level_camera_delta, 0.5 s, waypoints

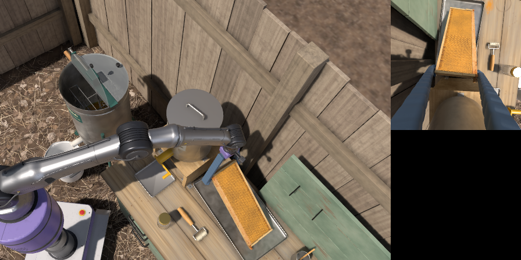R 330 1762 651, 5 100 0, -82 4 -58, 173. Camera 2837, 10 89 44, 99 -11 0

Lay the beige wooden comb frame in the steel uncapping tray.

R496643523508499511490
